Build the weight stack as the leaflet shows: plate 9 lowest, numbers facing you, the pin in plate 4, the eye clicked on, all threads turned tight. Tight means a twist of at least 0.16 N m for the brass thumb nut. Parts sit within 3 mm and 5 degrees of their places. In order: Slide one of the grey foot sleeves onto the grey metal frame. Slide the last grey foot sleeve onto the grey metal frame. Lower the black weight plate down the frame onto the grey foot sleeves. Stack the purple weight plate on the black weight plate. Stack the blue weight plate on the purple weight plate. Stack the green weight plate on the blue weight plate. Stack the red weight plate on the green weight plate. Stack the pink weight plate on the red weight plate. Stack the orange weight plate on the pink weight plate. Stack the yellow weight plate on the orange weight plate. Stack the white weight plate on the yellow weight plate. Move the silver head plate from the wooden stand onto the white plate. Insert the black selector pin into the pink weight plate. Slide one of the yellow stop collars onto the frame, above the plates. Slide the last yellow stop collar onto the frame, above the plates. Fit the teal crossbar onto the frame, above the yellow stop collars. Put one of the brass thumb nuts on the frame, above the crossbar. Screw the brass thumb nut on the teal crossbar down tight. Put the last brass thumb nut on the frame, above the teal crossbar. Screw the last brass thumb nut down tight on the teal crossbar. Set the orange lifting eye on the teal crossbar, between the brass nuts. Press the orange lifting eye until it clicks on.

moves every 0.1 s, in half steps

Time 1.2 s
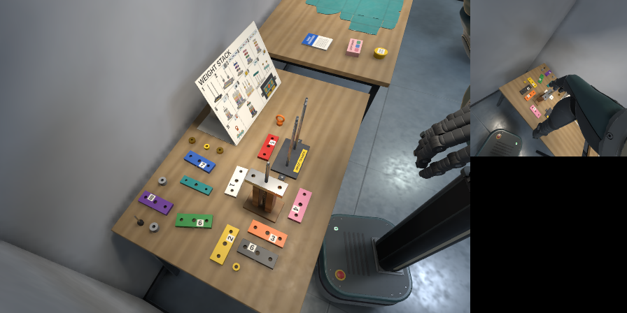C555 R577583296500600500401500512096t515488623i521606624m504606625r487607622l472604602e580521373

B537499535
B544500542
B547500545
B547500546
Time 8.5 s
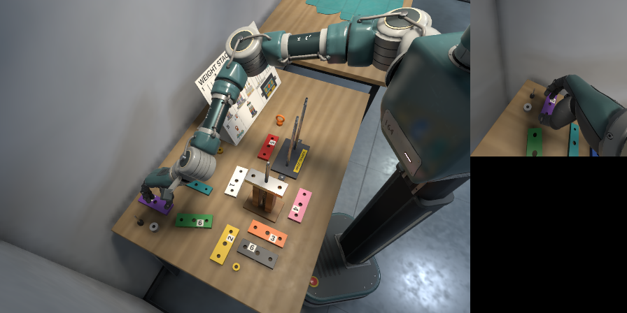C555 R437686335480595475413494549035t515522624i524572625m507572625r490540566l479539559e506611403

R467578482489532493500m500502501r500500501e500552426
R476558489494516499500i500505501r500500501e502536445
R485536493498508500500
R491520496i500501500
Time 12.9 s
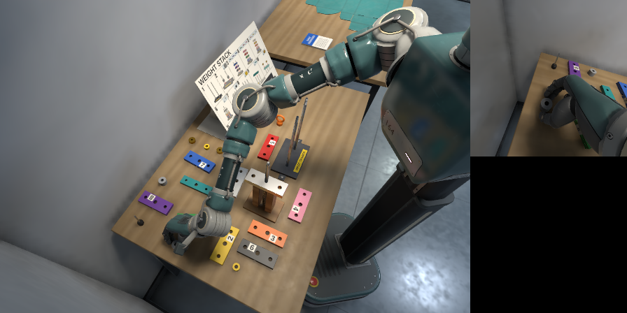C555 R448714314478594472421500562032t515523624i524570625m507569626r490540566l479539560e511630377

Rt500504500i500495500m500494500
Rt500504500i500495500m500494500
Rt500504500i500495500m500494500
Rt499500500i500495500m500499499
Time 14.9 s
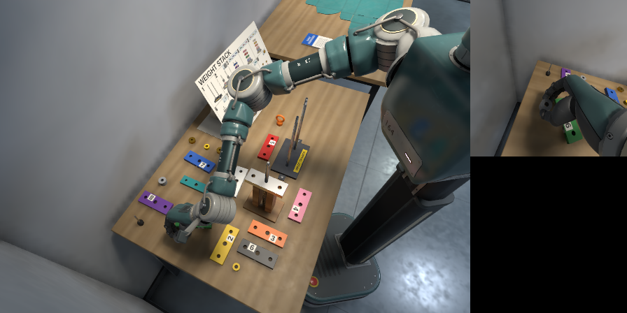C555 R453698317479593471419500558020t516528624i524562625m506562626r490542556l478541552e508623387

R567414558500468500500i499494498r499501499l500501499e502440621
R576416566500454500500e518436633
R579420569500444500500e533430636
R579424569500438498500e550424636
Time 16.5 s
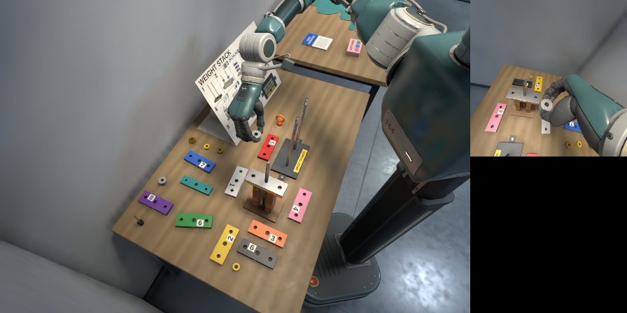C555 R513647370529593479438502422020t515527624i524561625m506562626r490543556l478542551e563586460

R585448570498436498500
R590448573500434498500
R592454576500434498500
R594462576500440498500
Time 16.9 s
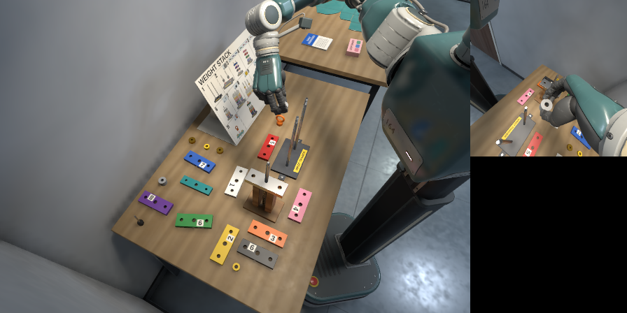C555 R532636387535593493481500402020t515527624i524561625m506562626r490543556l478542551e579592463

R590474575500452498500
R585490570502466498500e582534492
R569508556502478498500e572532487
R547528539503488497500
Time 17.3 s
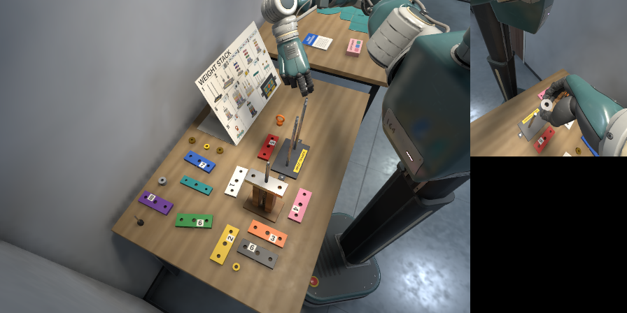C555 R549635401536593501504500400020t515527624i524561625m506562626r490543556l478542551e597599461

R526534522501494496500
R510530510
R502518502
R500508500502498500500
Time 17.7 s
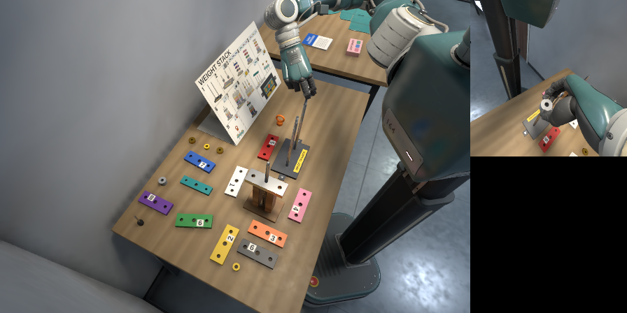C555 R551641403537593502506500400020t515527624i524561625m506562626r490543556l478542551e601599460

hold
hold
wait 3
R498500498
Rt501515496i499495498m500490495
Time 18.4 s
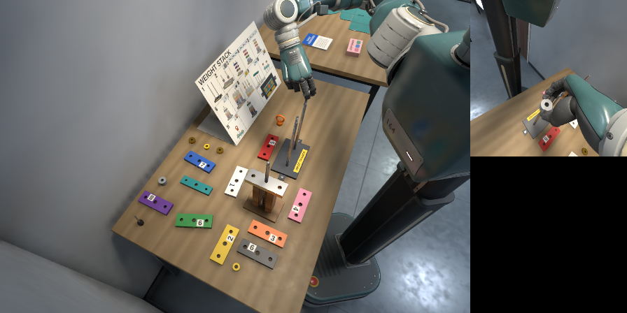C555 R551641403537593503506500400020t515527624i524561625m506562625r490543556l478542551e601599460

hold
hold
Rm499494498l501499501
hold
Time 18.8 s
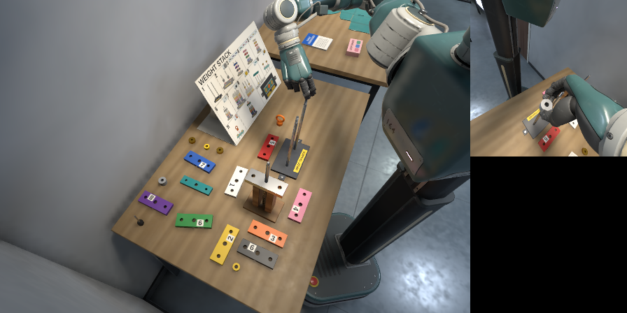C555 R551641403537593503506500400020t515527624i524562625m506562625r490543556l478541551e600599460

hold
Rt500514497m500493497l501499501
hold
Rl501499501
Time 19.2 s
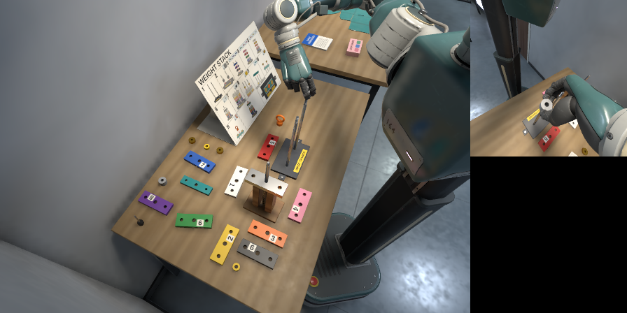C555 R551641403537593503506500400020t515528625i524562625m506563625r490543556l479540552e600599460

hold
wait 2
R501500496
R503504495499502504500
R503508495497500505500
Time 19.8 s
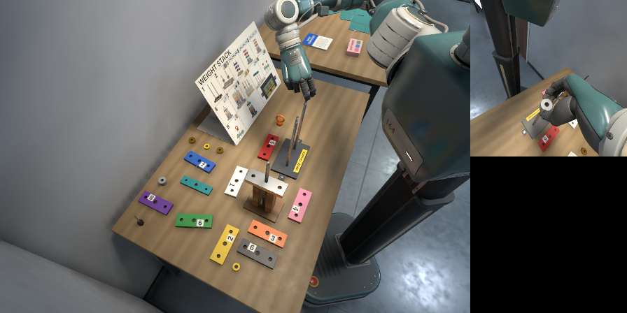C555 R551641403535594502505500400020t515528625i524562625m506563625r490543556l479540552e601599460

R505508495497500505500
R503508497499500504500
R501508496500500502500
R501508496
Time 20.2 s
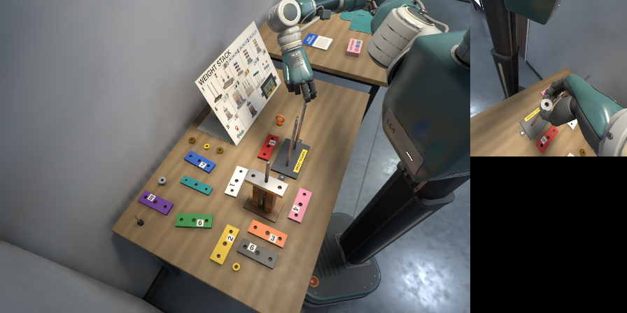C555 R551643402533594501506499400020t515528625i524562625m506563625r490543556l479540552e603600460

R500508498
R500508498
R500510498
R500498498
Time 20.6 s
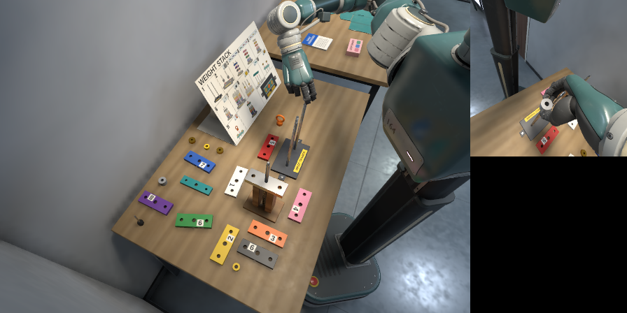C555 R551644402533594500506498400020t516528625i524562625m506563625r490543556l479540552e603599460

hold
hold
R500500498
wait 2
R500500498
R500504498
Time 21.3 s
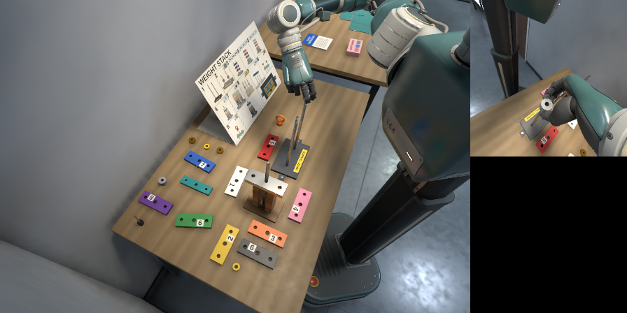C555 R551644402533594501506499400020t515528625i524562625m506563625r490543556l479540552e603599460

R500506498
R500506498
R500506498500498502500
hold
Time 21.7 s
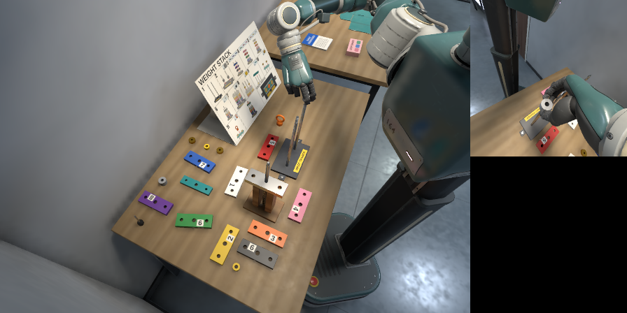C555 R551646402533595500506498400020t515528625i524562625m506563625r490543556l479540552e603599460

hold
hold
R500514498
R500532498
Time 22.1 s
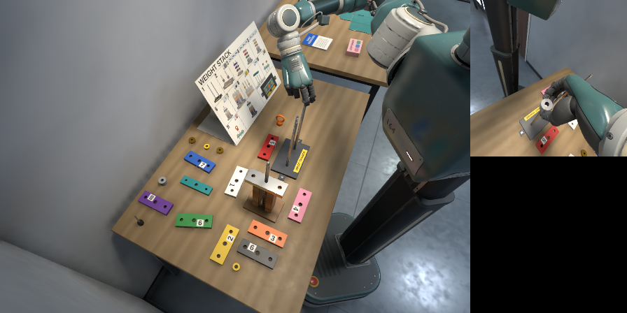C555 R551648402532595500507498400020t515528625i524562625m506563625r490543556l479540552e603599460

R500556498
R500578498e487496503
R500592498e474488507
R500594498e455470510
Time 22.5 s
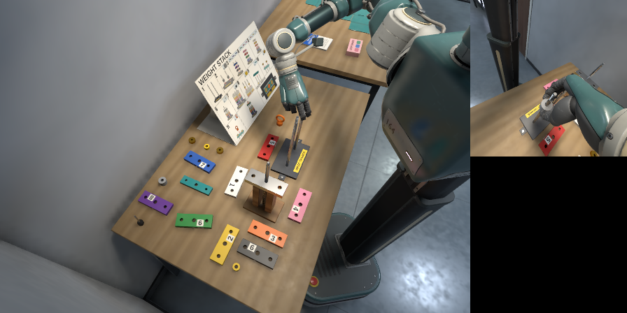C555 R551665403533594500507498400020t515527625i524561625m506562625r490543556l479540552e600597461

R500594498502500500500e433456514
R500596498e420462511
R500596498e407476506
R500594498e404490499
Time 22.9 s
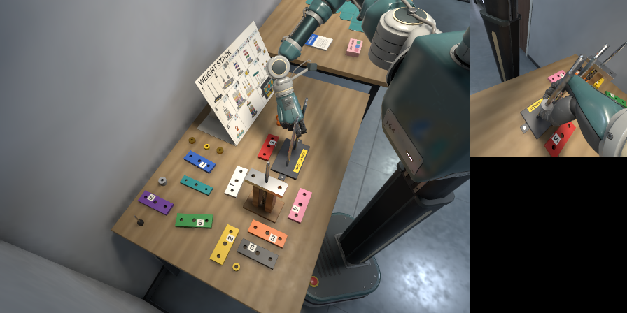C555 R551687403533594501507499400020t515527625i524562625m506562625r490543556l479540552e582589463

R500594498
R500588498
R500576498e438528484
R500562498e460532487
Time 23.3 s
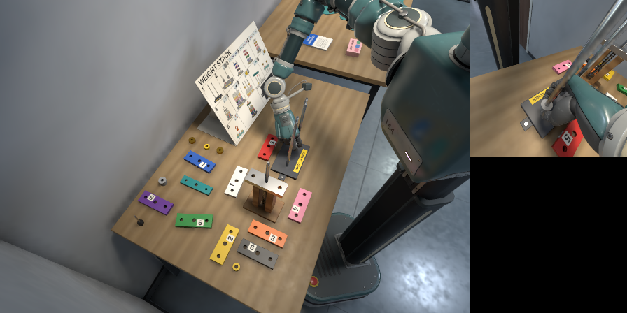C555 R551705403533594501506499400020t515527625i524562625m506562625r490543556l479540552e563593460

R500542498e479526491
R500524498
R500510498
R500502498
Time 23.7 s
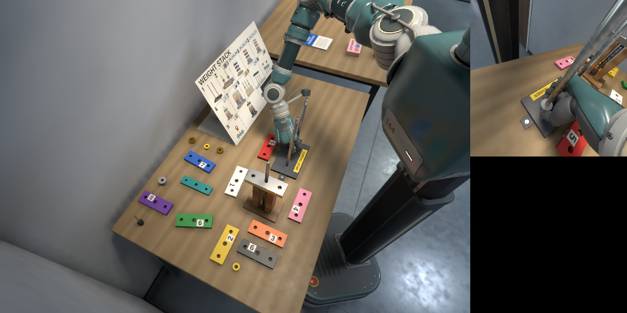C555 R551710403533594501506499400020t515527625i524562625m506562625r490543556l479540552e559597459

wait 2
Rt500507499i500497500m500496499l500499501
Rt500499500i500499500m500499500l500500501
Ri500501500m500501500l500501500
Rt500499500i500502500m500502500l500501500
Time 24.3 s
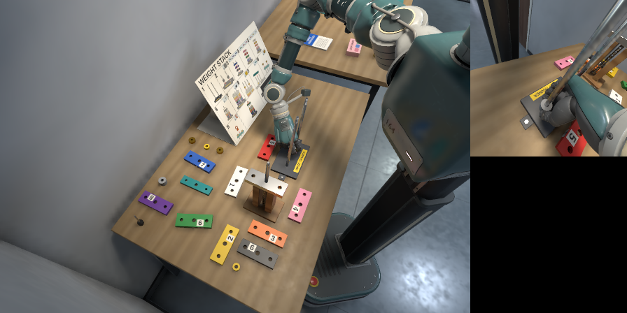C555 R551710403533594501506499400023t515525625i524562625m507563625r490543556l478540553e559597459

Rt500499500i500503500m500503500
Rt500498500i500503500m500503500
Rt500493499i500509500m500509500r500498503l501499502
Rt500494499r500499503l501499504
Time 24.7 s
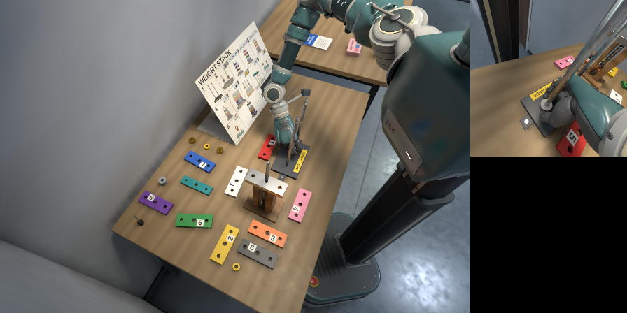C555 R551710403533594501506499400031t515522625i524567625m507568625r490542557l478540553e559597459

Rt500497500i500506500r500498506
Rr500500504
Ri500501500r500500504l500500502
Ri500501500r500500502
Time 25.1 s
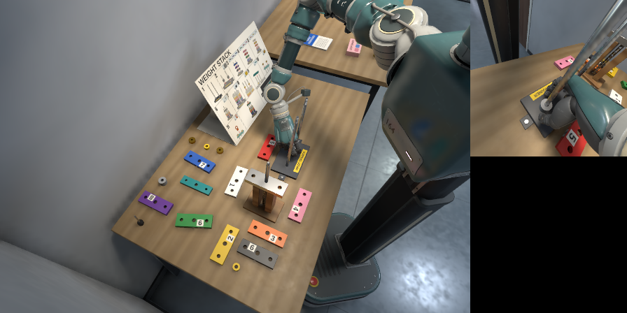C555 R551710403533594501506499400040t515519625i524573625m507574625r490541563l478539557e559597459

Rr500500502l500500502
Rr500500502
Rl501500501
Rr500499501
Rr500499501
R502490498
R502476498
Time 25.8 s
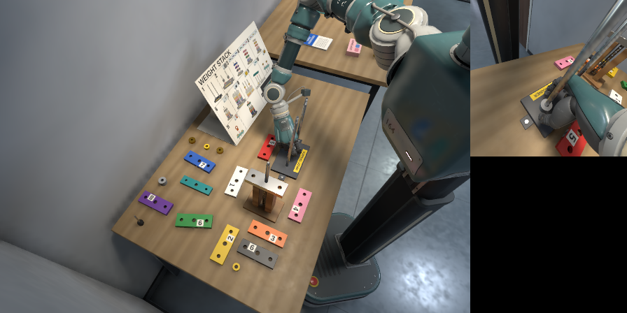C555 R551709403533594501506499400040t515519625i524574625m507574625r490540566l479539559e560597459

R503450497
R503418497
R502390498
R502374498
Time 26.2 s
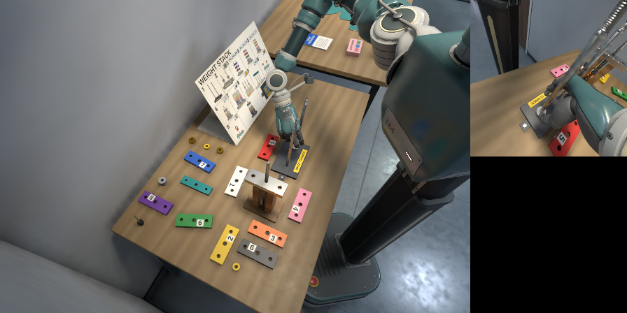C555 R551693403532595501506499400040t515519625i524574625m507574625r490540566l479539559e572589462

R505366497
R503364497e594470500
R503366497498500500500
R503370497
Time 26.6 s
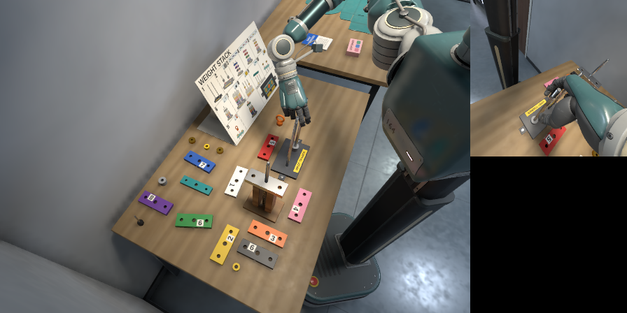C555 R551664402531595501506499400040t515519625i524574625m507574625r490540566l479539559e592581462

R502382498
R500400498
R491424494
R472448490500502498500
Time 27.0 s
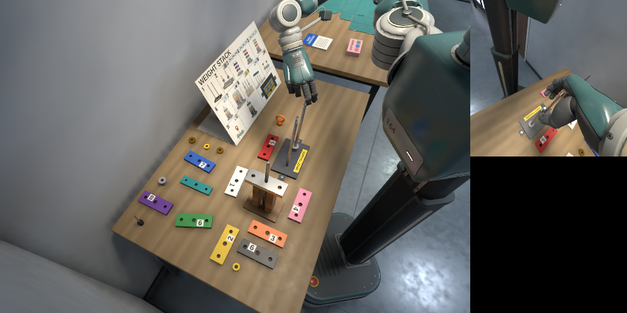C555 R551642402531595501506499400040t515519625i524574625m507574625r490540566l479539559e601579461

R440474485500510498500
R408500480498522498500
R387520475498540498500
R377534471500558498500
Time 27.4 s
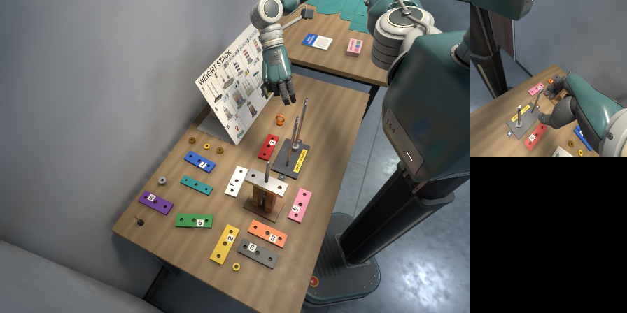C555 R533641398533594495489499401040t515519625i524574625m507574625r490540566l479539559e586582463

R375542470500572500500
R379548473500578500500
R382552476500580500500
R385554474500580502500
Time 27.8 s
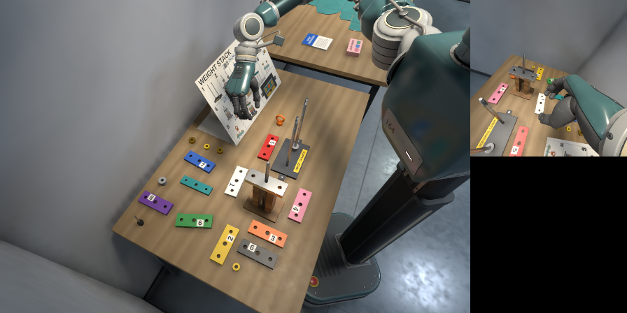C555 R506651392528594479438500421040t515519625i524574625m507574625r490540566l479539559e574585462

R393552476500574502500
R404548479500566500500
R418544480500560500500
R429538480500554502500
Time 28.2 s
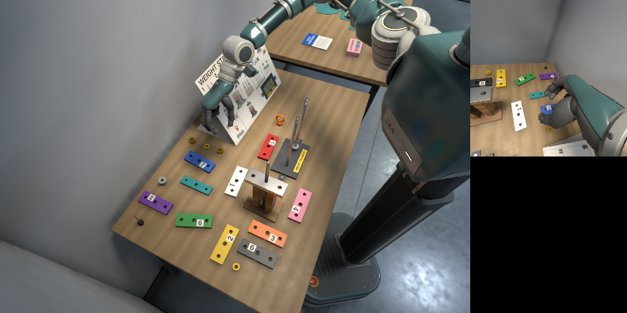C555 R484662387515594468408502461040t515519625i524574625m507574625r490540566l479539559e561591460

R433536481499550504500e447520482
R432540483502550502500e440520476
R426544482502556502500e435534469
R416552479500562500500
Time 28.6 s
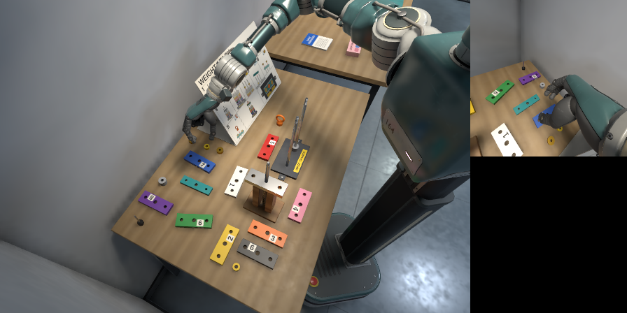C555 R468671383502594465400501498040t515519625i524574625m507574625r490540566l479539559e548597454

R407560475498568502500
R401568474500572502500
R403572474500568502500
R413572477502554502500
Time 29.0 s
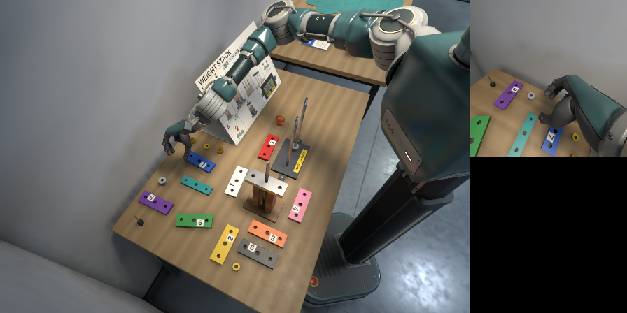C555 R446685378485593468412501547040t515519625i524574625m507574625r490540566l479539559e530612439

R430566482502536502500e444550418
R450558487502520500500
R467546493502510500500
R484532497
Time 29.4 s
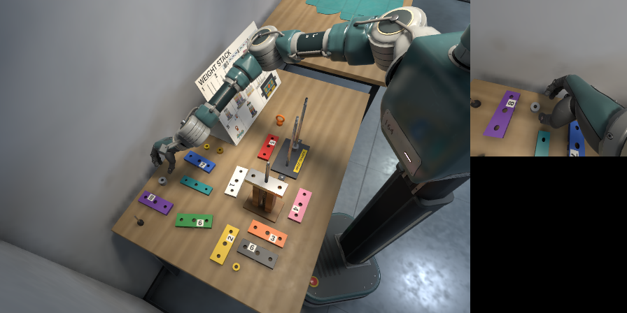C555 R433698375479594472421501562040t515519625i524574625m507574625r490540566l479539559e521621424

R496518499
hold
R502500498
hold
hold
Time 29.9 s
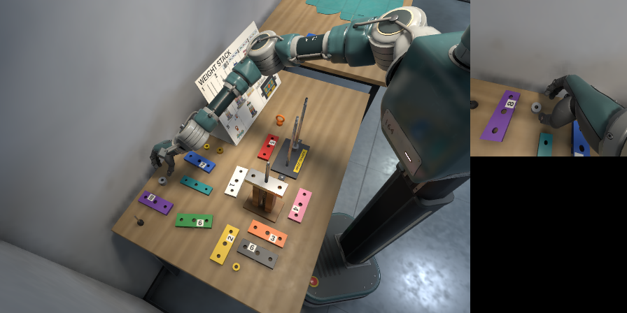C555 R432701375478594472422501562040t515519625i524574625m507574625r490540566l479539559e521622422

hold
R495514493
R489530485
R486546480
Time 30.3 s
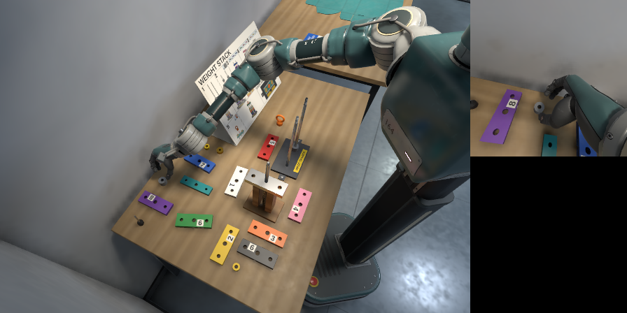C555 R430705373478594472422501562040t515519625i524574625m507574625r490540566l479539559e520624419

R487552483
R494544489
R501528496
R504514501
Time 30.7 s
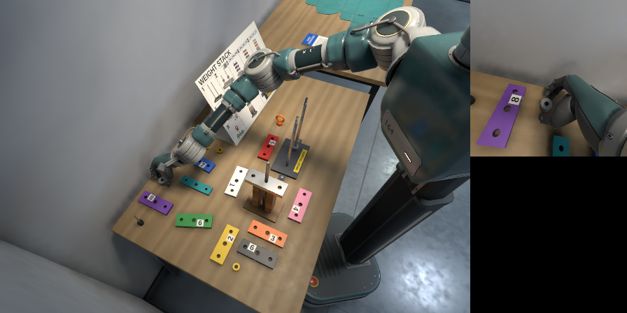C555 R429714372479594472422501562040t515519625i524574625m507574625r490540566l479539559e519630412

R502502498
hold
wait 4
R502496500
Re496494499
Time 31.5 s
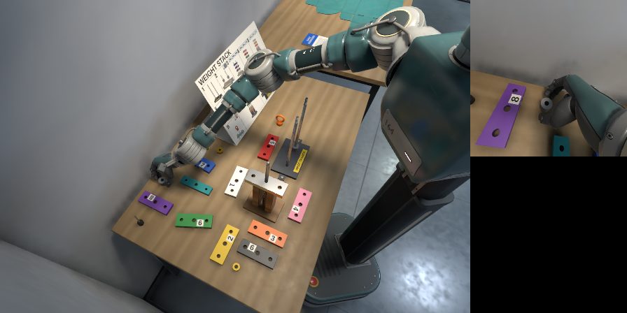C555 R429714372478594472422500562040t515519625i524574625m507574625r490540566l479539559e519630412

hold
hold
hold
R505500497
R505500495
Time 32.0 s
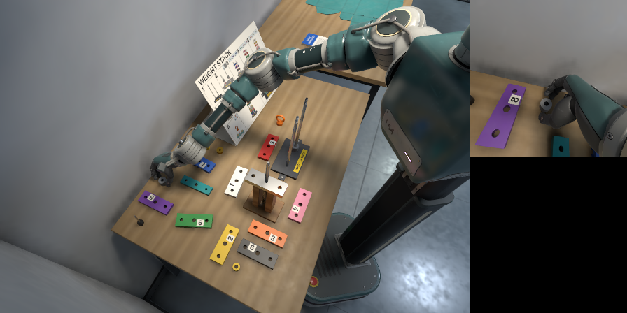C555 R429714372478594472422500562040t515519625i524574625m507574625r490540566l479539559e519629412

hold
hold
hold
Rt500507499i500495500m500495500
hold
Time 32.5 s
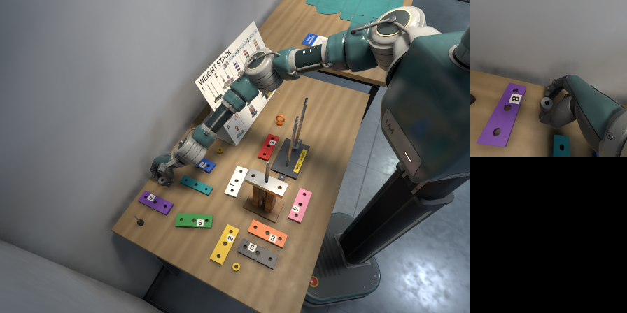C555 R429714371478594472422500562034t515523624i524571625m507571625r490540566l479539559e519629412

Rt500506500i500495500m500495500
Rt500503500i500495500m500495500
Rt500503500i500496500m500495500
Rt500504500i500495500m500495500
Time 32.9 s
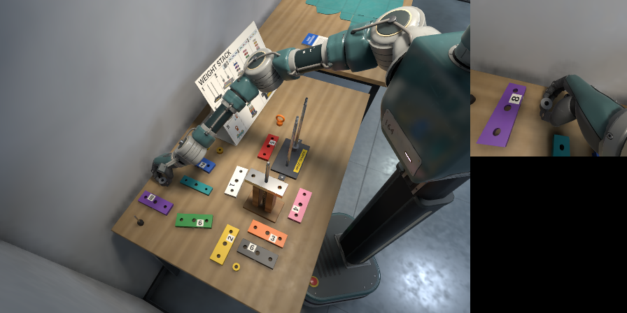C555 R429714371478594472422500562024t515527624i524566625m507565626r490540566l479539559e519629412

Rt500499500i500495500m500497500
Rt500501500i499500500m500499500
Rt500507498i499499499m500497498r500500499
R502500498t501514497i499497499m499495498r500500497l500500498
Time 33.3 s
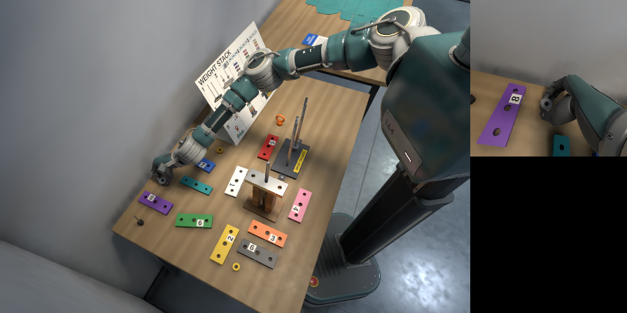C555 R429714371478594472422500562022t515527624i523565625m507564625r490540566l479539559e519629412

Rt501516496i499494498m499493497
Rt501514496i499493498r500500497l501500497
Rm500492497r500500497
Rr500500497l501501498
Rr500500497l500500498
hold
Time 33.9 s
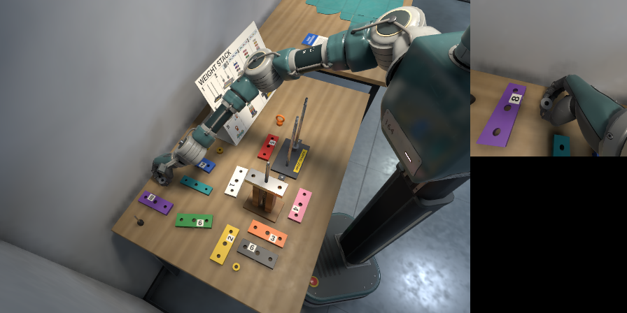C555 R429714371478594472422500562021t515529624i523564625m506564625r490540560l479539554e519629412

Rr500501497l500500498
R502490498
R502476498
R508460500t500514496r500501498l500501499
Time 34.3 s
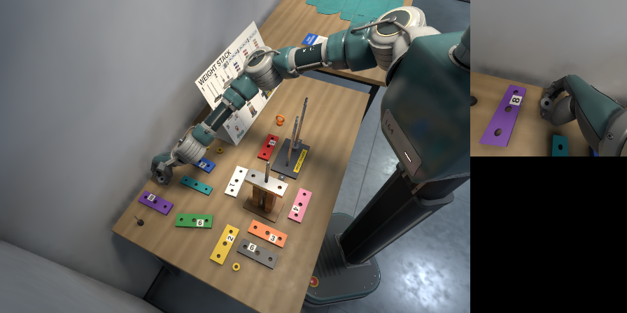C555 R429711371478594472422500562021t515529624i523564625m506564625r490541558l479540553e519629413

R520446500500498500500
R544436506500488500500e517462563
R572426510500474500500r499501499l500501499e534448587
R590422512500454500500e551438602
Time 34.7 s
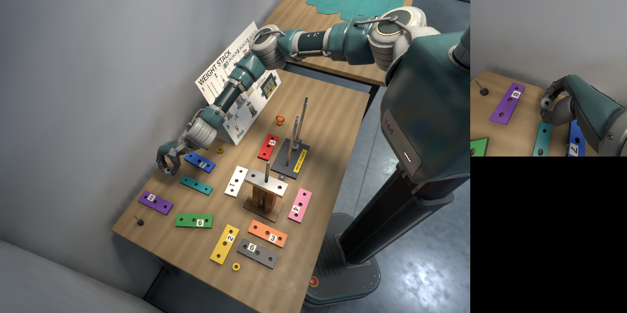C555 R441697373482594470414500551020t515529624i523564625m506564625r490542556l478541551e523621427

R596424511500434500500e560428599
R594430509500424498500e561422587
R587436507498424498500e553422567
R577444505498430498500e543430548
